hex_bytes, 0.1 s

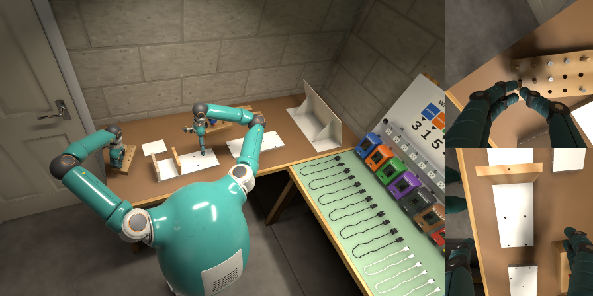R -1 1063 908, 0 100 1, -39 -1 92, 126, tips 0 -81 142, 12 80 143, -12 80 144. L -397 1155 794, -5 100 -5, 25 6 97, 1, tips 0 9 145, 12 -10 147, -12 -7 146. Base. Camera 1234, 9 77 64, 99 -12 0

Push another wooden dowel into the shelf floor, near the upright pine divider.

8008008008008008000008008008008008008008008008007FF7FE7F3800800800FFF800800800800800800800800800800800800
